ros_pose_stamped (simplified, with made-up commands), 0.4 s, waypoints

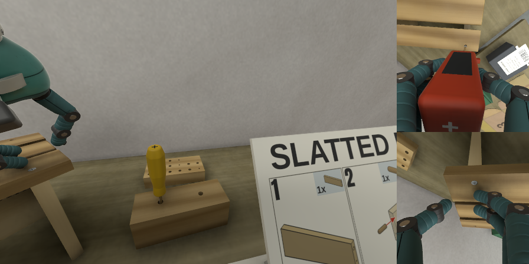R 385 238 974, 38 32 -87, -79 61 -13, 30, tips 0 -24 145, 12 23 147, -12 23 147. L 247 522 1109, 6 -5 -100, -84 54 -8, 34, tips 0 23 142, 12 -29 146, -12 -28 147. Base. Head 0 22. Camera 199 -2 1070, 93 0 -37, 0 -100 0
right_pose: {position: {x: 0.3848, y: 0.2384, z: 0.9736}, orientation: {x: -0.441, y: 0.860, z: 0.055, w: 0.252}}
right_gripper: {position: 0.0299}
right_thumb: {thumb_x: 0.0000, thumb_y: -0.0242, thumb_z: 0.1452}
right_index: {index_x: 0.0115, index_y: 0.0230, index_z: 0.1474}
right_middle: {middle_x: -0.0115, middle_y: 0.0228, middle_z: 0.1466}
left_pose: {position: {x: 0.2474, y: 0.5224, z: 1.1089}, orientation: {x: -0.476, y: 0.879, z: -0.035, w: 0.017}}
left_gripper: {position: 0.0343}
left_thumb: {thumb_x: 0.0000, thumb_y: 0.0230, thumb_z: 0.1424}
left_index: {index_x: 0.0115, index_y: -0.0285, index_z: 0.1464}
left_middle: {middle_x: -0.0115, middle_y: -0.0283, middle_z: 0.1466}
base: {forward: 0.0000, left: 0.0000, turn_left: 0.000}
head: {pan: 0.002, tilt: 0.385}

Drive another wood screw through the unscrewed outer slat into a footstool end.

right_pose: {position: {x: 0.3846, y: 0.2399, z: 0.9669}, orientation: {x: -0.442, y: 0.860, z: 0.051, w: 0.250}}
right_gripper: {position: 0.0356}
right_thumb: {thumb_x: 0.0000, thumb_y: -0.0246, thumb_z: 0.1455}
right_index: {index_x: 0.0115, index_y: 0.0330, index_z: 0.1495}
right_middle: {middle_x: -0.0115, middle_y: 0.0231, middle_z: 0.1467}
left_pose: {position: {x: 0.2475, y: 0.5233, z: 1.0921}, orientation: {x: -0.467, y: 0.884, z: -0.031, w: 0.006}}
left_gripper: {position: 0.0199}
left_thumb: {thumb_x: 0.0000, thumb_y: -0.0194, thumb_z: 0.1168}
left_index: {index_x: 0.0115, index_y: 0.0123, index_z: 0.1283}
left_middle: {middle_x: -0.0115, middle_y: 0.0119, middle_z: 0.1295}
base: {forward: 0.0000, left: -0.0002, turn_left: 0.000}
